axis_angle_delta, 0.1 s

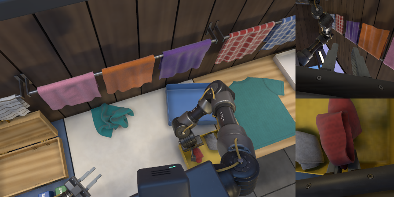R 249 -340 37, -14 -33 -93, 6 94 -35, 11. L 292 179 285, 37 -93 -4, 92 36 17, 28. Camera 111 17 1284, 38 -17 -91, -39 -92 0

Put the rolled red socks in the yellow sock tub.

right position: -0.1 0.1 -0.9; rotation: -0.93 -0.37 0.00 1.4; gripper: 0.9
left position: 0.0 0.0 0.0
